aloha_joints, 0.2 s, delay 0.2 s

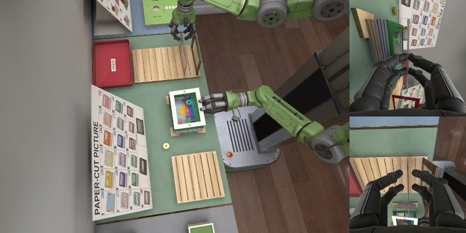R joints 18 -20 71 53 132 131 -66, 462 -324 142, 0 0 -100, -100 -1 0, 19, tips 19 -18 146, 18 17 147, -18 17 146, -18 -17 147. L joints -66 -19 5 83 67 76 88, 417 1 85, 99 0 -13, 13 0 99, 0, tips 18 6 146, 18 -7 146, -18 -6 146, -18 7 146. Torso joints 803. Base. Camera 621 342 941, -9 -34 -94, -99 13 5
[-1.151, -0.332, 0.089, 1.455, 1.170, 1.334, 1.531, 0.00, 0.018, 0.006, 0.146, 0.018, -0.007, 0.146, -0.018, -0.006, 0.146, -0.018, 0.007, 0.146, 0.318, -0.349, 1.244, 0.923, 2.306, 2.290, -1.160, 0.15, 0.019, -0.018, 0.146, 0.018, 0.017, 0.147, -0.018, 0.017, 0.146, -0.018, -0.017, 0.147, 0.803, 0.000, 0.000, 0.000]

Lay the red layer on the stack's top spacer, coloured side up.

[-1.140, -0.344, 0.106, 1.476, 1.265, 1.297, 1.485, 0.00, 0.018, -0.009, 0.137, 0.018, 0.017, 0.132, -0.018, 0.017, 0.132, -0.018, -0.016, 0.132, 0.318, -0.349, 1.224, 0.932, 2.320, 2.268, -1.146, 0.07, 0.019, -0.013, 0.146, 0.018, 0.011, 0.147, -0.018, 0.012, 0.146, -0.018, -0.010, 0.147, 0.803, 0.000, 0.000, 0.000]
